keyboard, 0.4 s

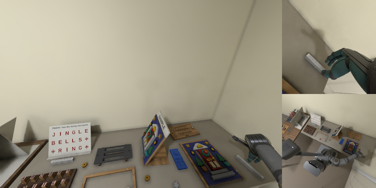R 638 563 347, -1 100 -1, 98 1 20, 23, tips 13 22 104, 20 57 105, 6 57 105. Base. Camera 643, 0 39 92, 100 0 0

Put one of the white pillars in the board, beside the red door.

> d13 f13 s4
